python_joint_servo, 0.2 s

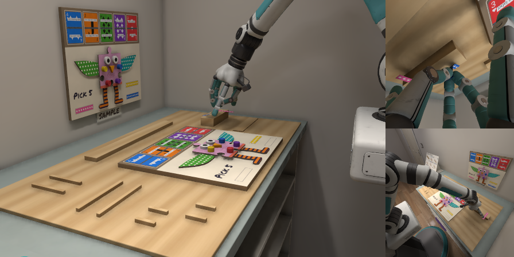R joints 33 28 104 27 30 -53, 610 -288 87, 42 -1 -91, 91 -1 42, 0, tips 0 -5 146, 99 -32 141, 6 7 147, -7 8 146, -94 -31 143. Torso joints 642. Base. Camera 174 867 336, 40 -88 -27, -91 -42 0
arm.servo_j([0.573, 0.484, 1.810, 0.470, 0.520, -0.929])
arm.gripper.move(0.000)
arm.move_thumb(0.000, -0.005, 0.146)
arm.move_index(0.099, -0.032, 0.141)
arm.move_middle(0.006, 0.007, 0.147)
arm.move_ring(-0.007, 0.008, 0.146)
arm.move_little(-0.094, -0.031, 0.143)
torso.move(0.642)
base.move(0.000, 0.000, 0.000)

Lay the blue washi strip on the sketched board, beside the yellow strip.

arm.servo_j([0.563, 0.468, 1.769, 0.426, 0.569, -0.874])
arm.move_thumb(0.000, 0.000, 0.143)
arm.move_index(0.100, -0.033, 0.139)
arm.move_middle(0.000, 0.000, 0.142)
arm.move_ring(-0.003, 0.004, 0.143)
arm.move_little(-0.090, -0.029, 0.145)
